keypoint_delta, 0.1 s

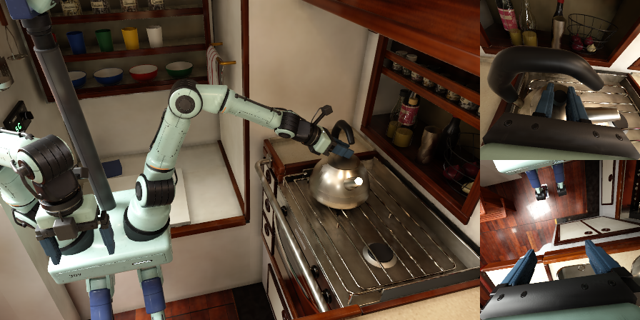R -327 530 469, 0 100 0, 97 0 23, 94. L 323 582 907, 87 48 9, 11 0 -99, 26. Camera 771, -1 56 83, 100 2 0

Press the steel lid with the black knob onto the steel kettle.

R503500501499500499499500499 L502500501495504526501504474
